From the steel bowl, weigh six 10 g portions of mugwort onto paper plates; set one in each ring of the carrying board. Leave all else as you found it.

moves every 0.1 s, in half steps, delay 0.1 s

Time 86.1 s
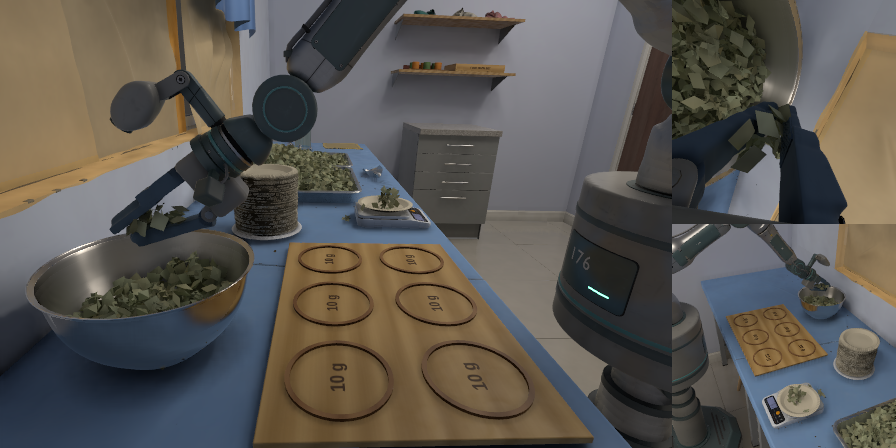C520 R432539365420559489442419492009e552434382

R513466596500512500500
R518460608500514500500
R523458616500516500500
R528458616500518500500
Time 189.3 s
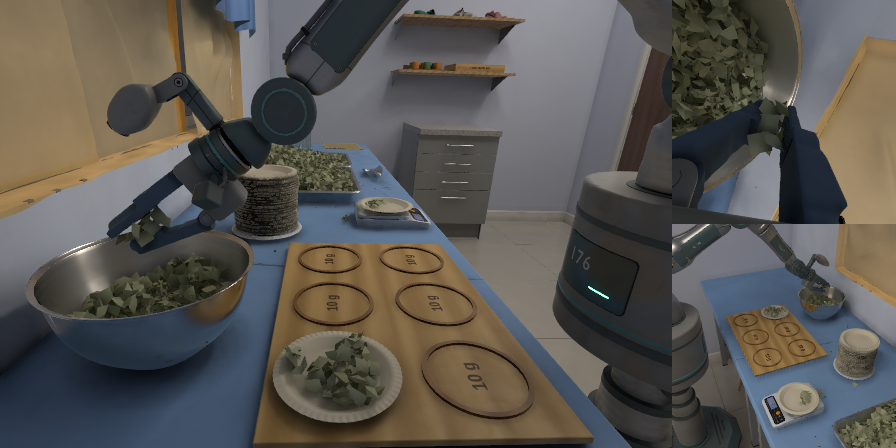C520 R432540362420559488442419491014e551435381

hold
hold
hold
hold
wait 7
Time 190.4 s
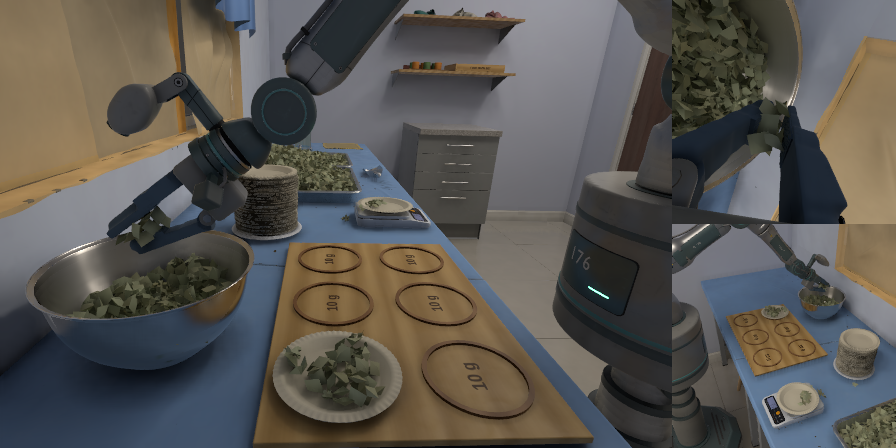C520 R432540362420559488442419491014e551435381

hold
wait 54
R504494515500502500500
R506490531500504500500
R509482554500508500500
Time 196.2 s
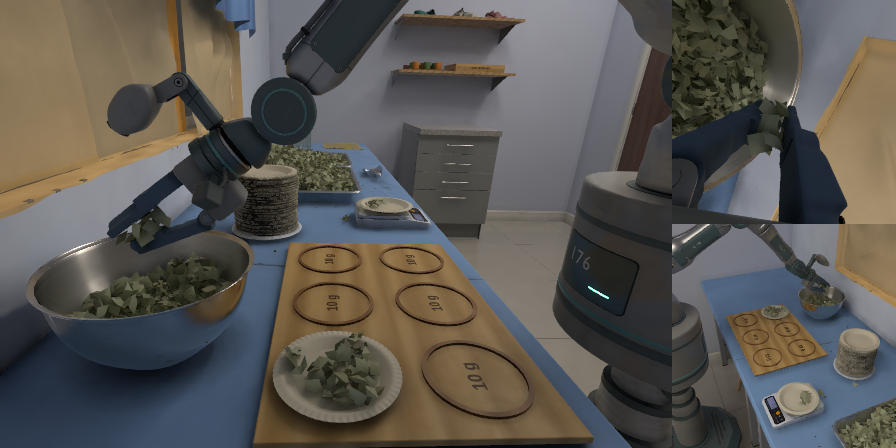C520 R432540363420559488442419491014e551435381

R513478572500510500500
R517474595500514500500
R520470608500514500500
R524470616500516500500
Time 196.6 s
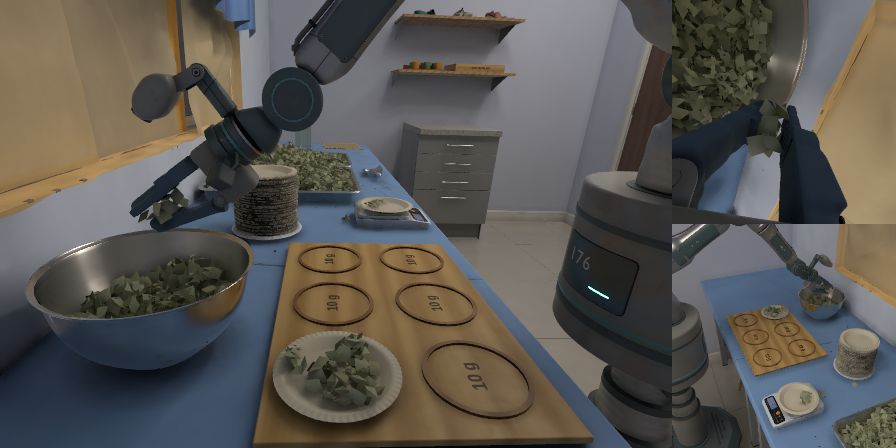C520 R434537376419559493441419495014e553431387

R528468617500516500500
R532468615500518500500
R535468614502518500500
R538468611502518500500
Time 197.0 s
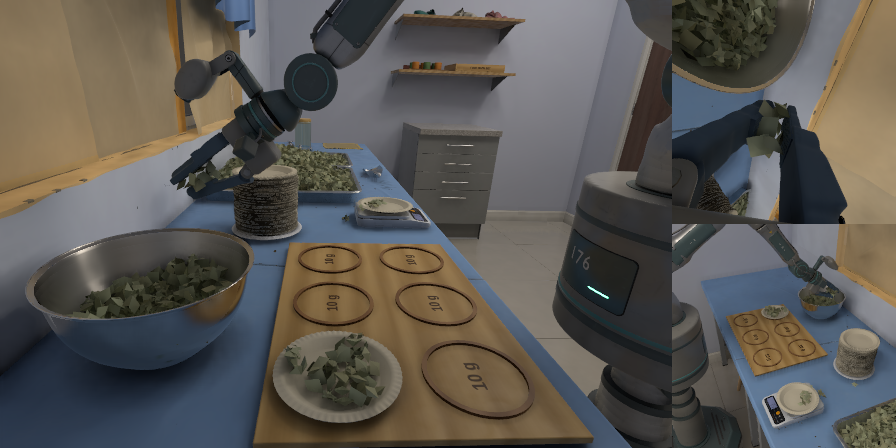C520 R439531399419559502441419502014e558424397

R541468609500516500500
R546468608500518500500
R550468609500518500500
R552468605502518500500
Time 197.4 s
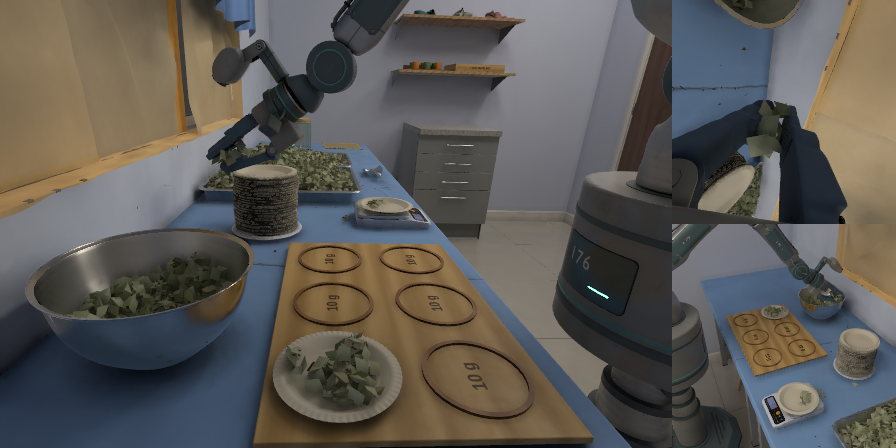C520 R447525422420559511442419509014e563418405

R554468604502518500500
R558470600500518500500
R564476600500518500500
R567486600500518500500
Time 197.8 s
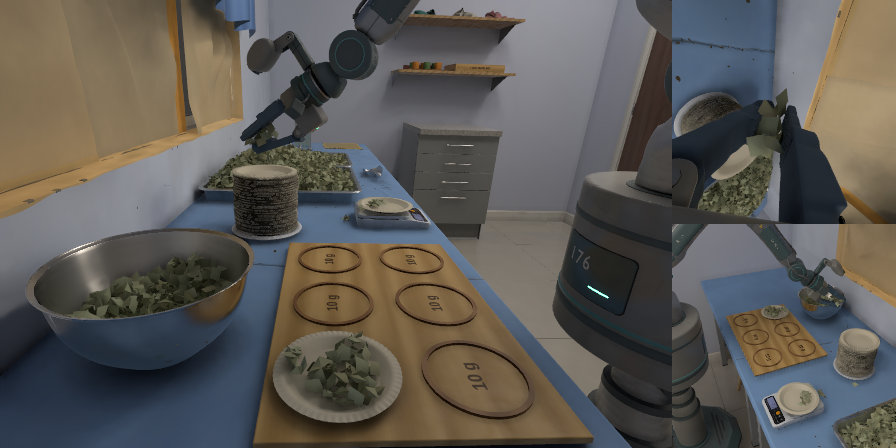C520 R457519442422559521443419516014e571412413

R570500598502518499500
R572520594502520499500
R572532588502520499500
R574540584500518500500
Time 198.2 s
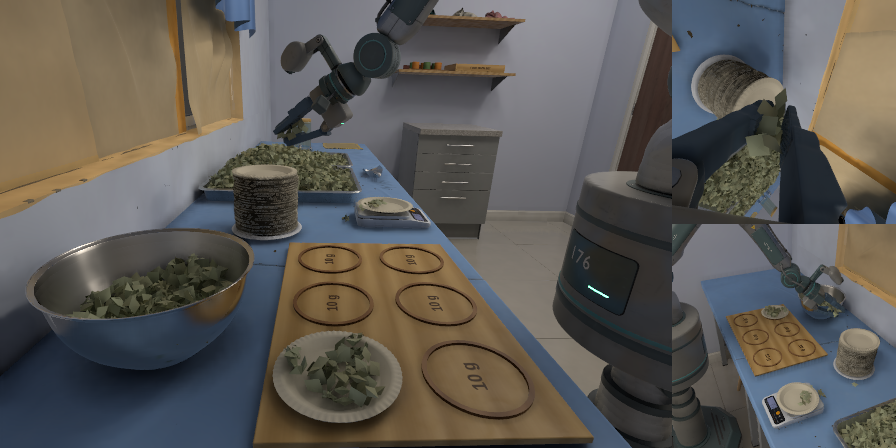C520 R470520462425559530446419522014e576409420

R577544582500518500500
R581546579500518500500
R582546574502518499500
R584546572502518499500
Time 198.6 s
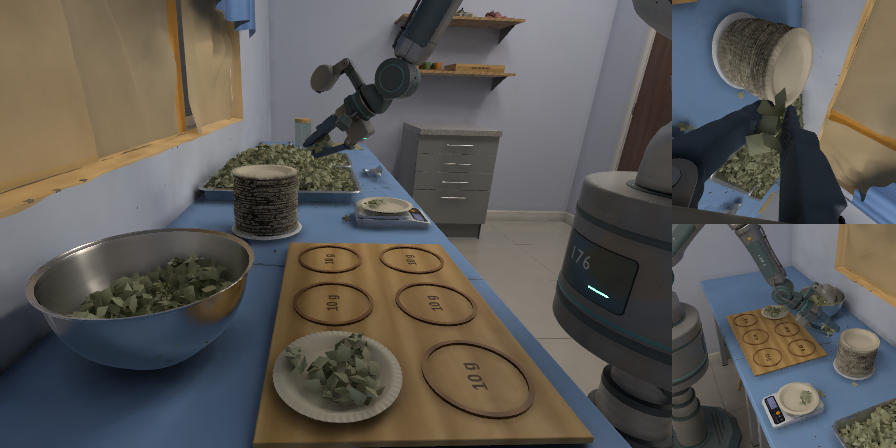C520 R485529479429559539449419529014e578412429

R586548570502518499500
R588548567500520500500
R590548564500520500500
R592546561502520499500
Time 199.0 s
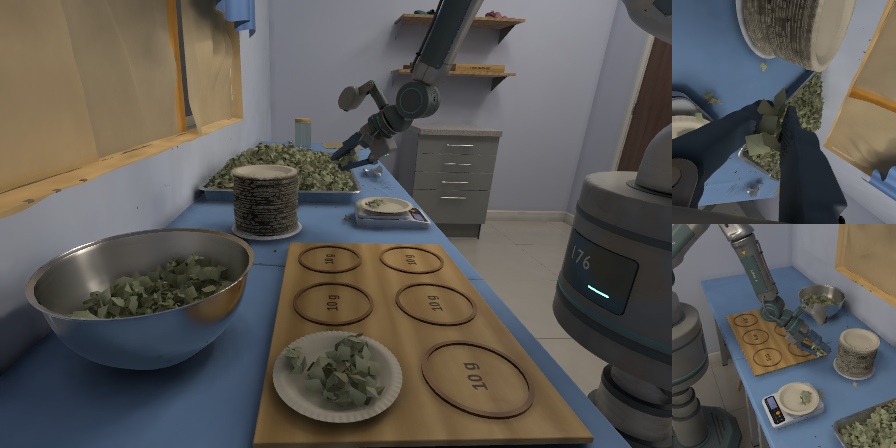C520 R502539494434559547453419535014e579416438

R594548558502518499500
R595550554502518499500
R594550548500518500500
R578556536500516500500
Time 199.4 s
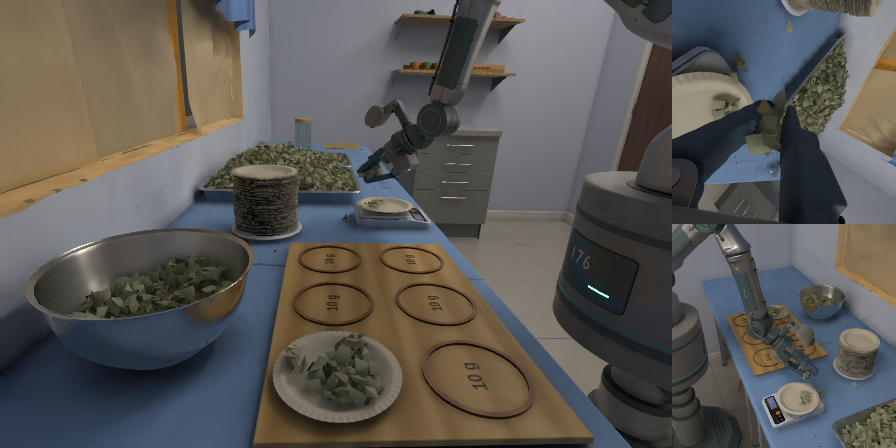C520 R520549506441559555457419540014e582422449

R557556525499512499500
R533544509490506488500
R517520496479502478508
R509498490472502475500
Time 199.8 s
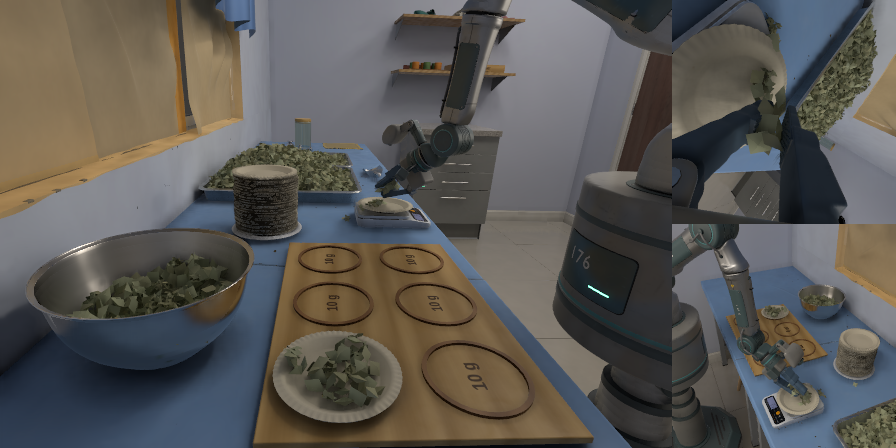C520 R532560512447562558458421546014e583429457

R505492491470502473524
R499488501469500472500
R492488509469500472517
R487492515469500475500
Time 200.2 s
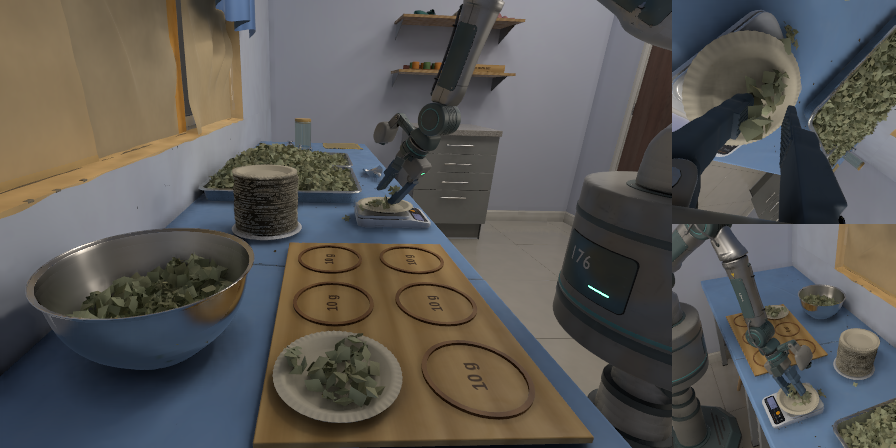C520 R532560511460580544446441560038e586422453

R484498515470500476520
R491500510481500483500
hold
hold
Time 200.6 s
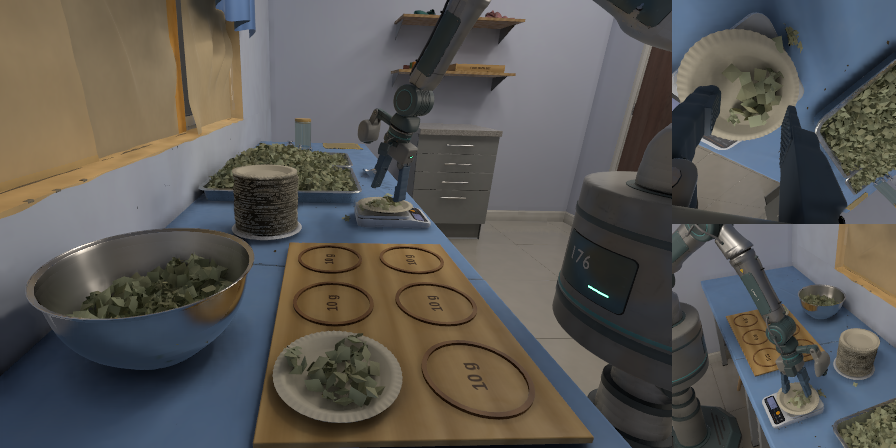C520 R529560515475593528438462569072e585424454

hold
hold
hold
hold
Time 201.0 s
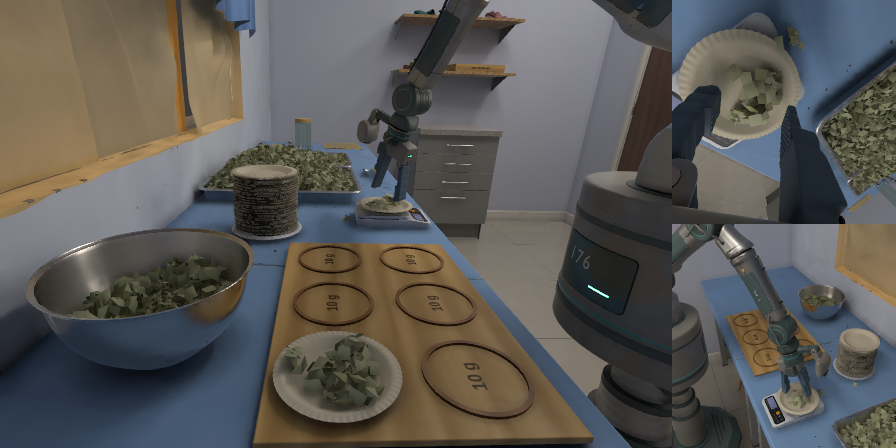C520 R530560514475593528438463569072e585424454

hold
R501496496
hold
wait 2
R515490474500498500500
